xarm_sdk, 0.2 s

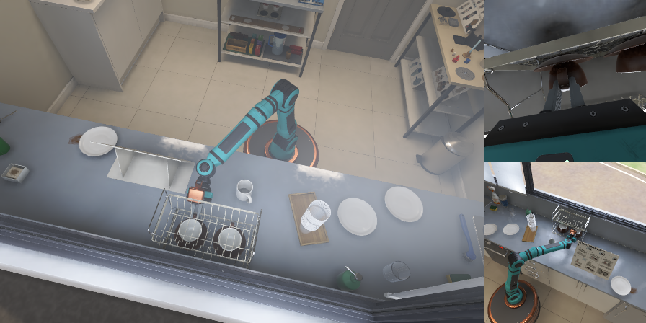R 896 -328 102, 93 8 -35, -8 100 0, 16. Base. Camera 1276 -74 1329, -51 -9 -86, -27 96 6
arm.set_servo_cartesian([896.1, -327.6, 101.9, 179.3, 69.6, -175.9])
arm.set_gripper_position(126)
base.move(0.0, 0.0, 0.0)

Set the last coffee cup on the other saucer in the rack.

arm.set_servo_cartesian([898.0, -327.5, 96.2, 179.4, 70.0, -175.8])
arm.set_gripper_position(0)
base.move(0.0, 0.2, 0.0)
